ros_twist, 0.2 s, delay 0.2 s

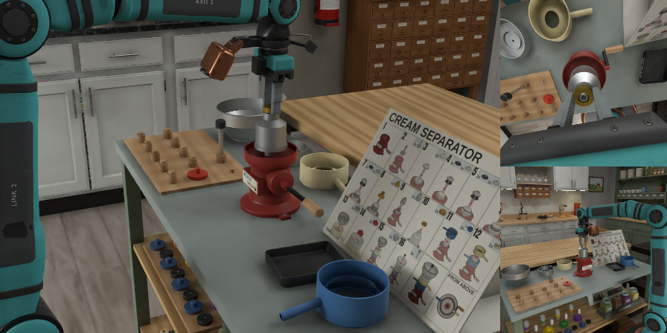R 626 227 245, -2 2 -100, 17 -99 -2, 33. Base. Camera 255 -1056 646, 22 90 -38, 97 -24 0

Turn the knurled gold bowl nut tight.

twist: {linear: {x: 0.000, y: 0.000, z: 0.000}, angular: {x: -0.05, y: 0.01, z: -0.98}}
gripper: {position: 0.000}
cmd_vel: {linear: {x: 0.000, y: 0.000}, angular: {z: 0.00}}
